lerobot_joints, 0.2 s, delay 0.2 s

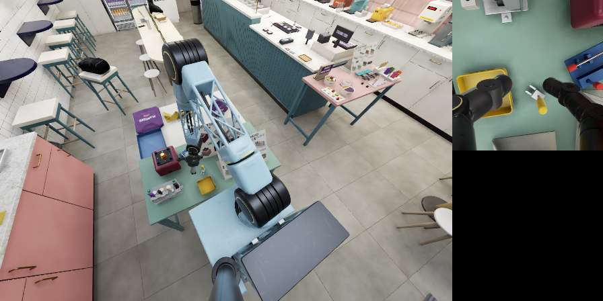R joints -3 56 6 126 -46 -11 67, 546 135 184, 8 23 -97, 97 -26 2, 38, tips 0 -31 176, 30 122 159, 0 30 178, -30 122 159. Torso joints 866. Base. Camera 1 167 1164, 47 -28 -84, -51 -86 0
{"j1.pos": -2.7, "j2.pos": 55.7, "j3.pos": 6.3, "j4.pos": 125.8, "j5.pos": -46.4, "j6.pos": -10.8, "j7.pos": 66.9, "grip.pos": 25, "thumb_x.pos": 0.0, "thumb_y.pos": -31.5, "thumb_z.pos": 175.5, "index_x.pos": 30.3, "index_y.pos": 122.1, "index_z.pos": 159.4, "middle_x.pos": 0.0, "middle_y.pos": 29.8, "middle_z.pos": 178.4, "ring_x.pos": -30.3, "ring_y.pos": 122.3, "ring_z.pos": 159.2, "t1.pos": 866.1, "forward.pos": 0.0, "left.pos": 0.0, "turn_left.pos": 0.0}

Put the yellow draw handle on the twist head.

{"j1.pos": 8.2, "j2.pos": 60.3, "j3.pos": 6.6, "j4.pos": 122.4, "j5.pos": -60.9, "j6.pos": -12.3, "j7.pos": 72.5, "grip.pos": 25, "thumb_x.pos": 0.0, "thumb_y.pos": -31.4, "thumb_z.pos": 175.6, "index_x.pos": 30.3, "index_y.pos": 125.4, "index_z.pos": 156.1, "middle_x.pos": 0.0, "middle_y.pos": 29.7, "middle_z.pos": 178.4, "ring_x.pos": -30.3, "ring_y.pos": 125.7, "ring_z.pos": 155.9, "t1.pos": 866.1, "forward.pos": 0.2, "left.pos": 0.0, "turn_left.pos": 0.0}
